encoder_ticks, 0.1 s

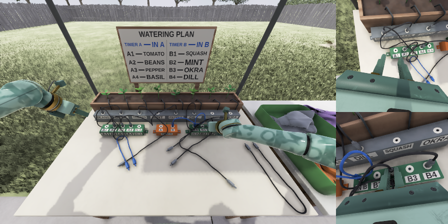R joints 71 51 -91 101 38 -62 93, 593 -262 65, 71 -1 -70, 0 -100 2, 13. L joints 72 73 -64 96 102 -73 22, 556 420 195, 47 -16 -87, -34 -94 -1, 34. Torso joints 313. Base. Head 0 43. Camera 156 1 574, 73 0 -68, 0 -100 0
2853,2624,1011,3197,2476,1348,3110,13,2869,2875,1316,3140,3204,1219,2296,34,313,0,0,2048,2047,2537

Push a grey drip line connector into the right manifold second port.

2854,2613,990,3173,2471,1370,3112,0,2871,2871,1316,3136,3204,1215,2297,34,312,0,0,2048,2047,2537
